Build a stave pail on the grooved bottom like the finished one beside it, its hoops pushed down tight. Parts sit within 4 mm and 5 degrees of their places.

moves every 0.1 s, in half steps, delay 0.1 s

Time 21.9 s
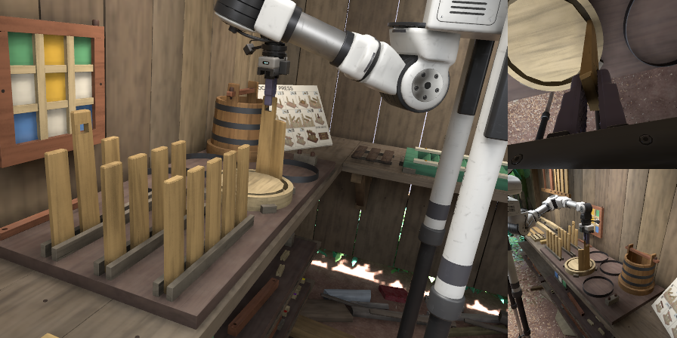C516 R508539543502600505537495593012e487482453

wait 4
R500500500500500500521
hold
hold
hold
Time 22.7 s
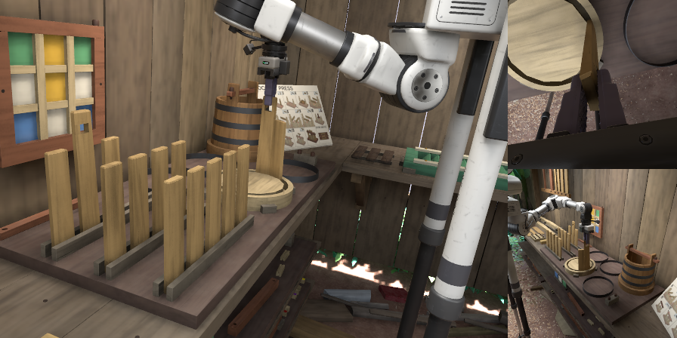C516 R508539543502600505537495593017e487482452

hold
hold
hold
hold
R500488500
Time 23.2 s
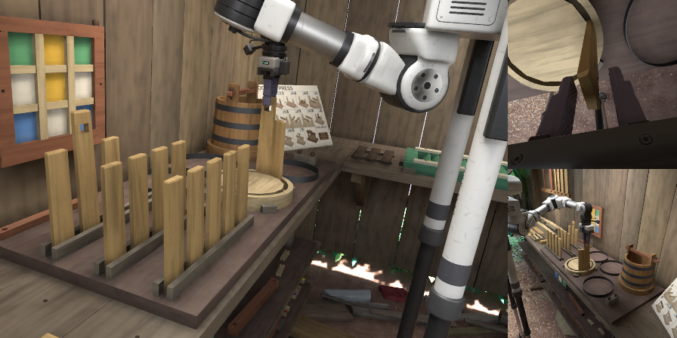C516 R508539543502600505537495593033e487481452

R500466498
R495452491500506500500
R490454479500518500500
R476468459500530500500
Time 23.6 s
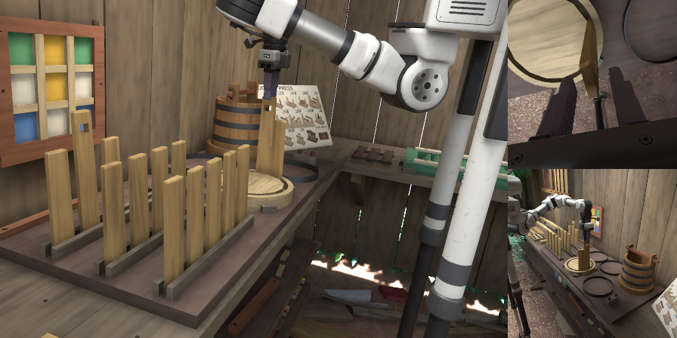C516 R508532542502600505540495591033e488479450

R462486438500538500500
R450502417500544500500
R443512404500548500500
R440516399498550500500
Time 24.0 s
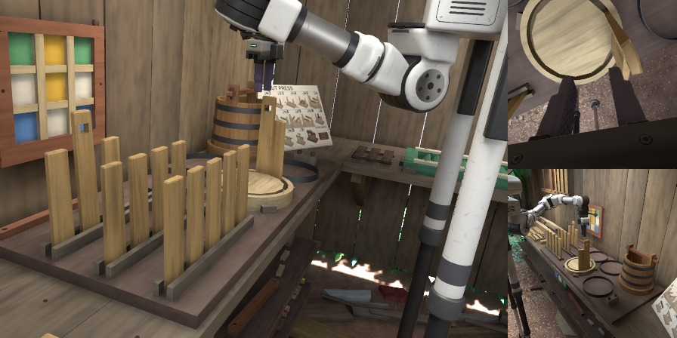C516 R499530527503600504565494576033e489485433

R438518399498552500500
R438518399498552500500e529528410
R438518397500550500500e539514413
R440516397500550500500e542510420
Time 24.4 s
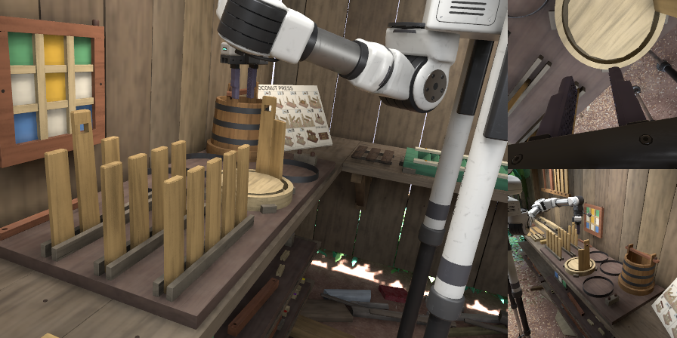C516 R488533509505600503586494552033e493491419

R440516399500552500500e545500428
R438516399498552500500e545502434
R438516399498550500500e546492442
R440518399500550500500e543498450
